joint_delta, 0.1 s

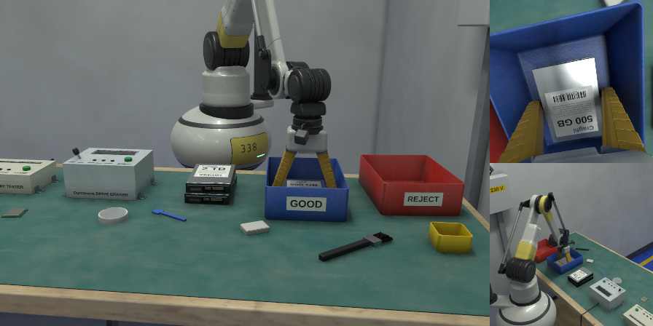R joints 17 45 154 0 90 27, 529 -148 869, 0 0 -100, -69 -72 0, 111. Torso joints 178. Camera 1197 -859 1249, -75 60 -29, 63 78 0

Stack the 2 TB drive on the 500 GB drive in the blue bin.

R500492493500500500500
